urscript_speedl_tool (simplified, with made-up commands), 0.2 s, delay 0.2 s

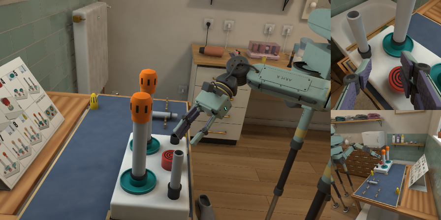R 94 405 645, -58 62 -53, -68 -1 73, 44. Base. Camera 603, 3 46 89, 100 -8 0

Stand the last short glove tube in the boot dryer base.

speedl(in_tool([-0.062, 0.162, -0.064, -0.23, -0.63, 0.29]), a=5)
rq_move(161)
set_base([0.000, 0.000, 0.00])
